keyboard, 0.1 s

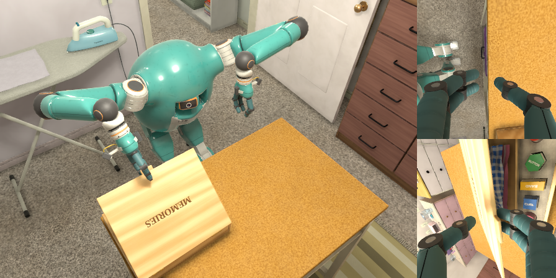R -195 890 658, 46 79 -40, -37 58 72, 31, tips 0 -25 145, 12 23 146, -12 25 147. L 143 992 1052, 5 100 -8, 52 -10 -85, 22, tips 0 20 145, 12 -19 147, -12 -19 147. Base. Camera 1136, 0 74 67, 100 0 0

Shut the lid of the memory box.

R> a2 f4 w3 x1
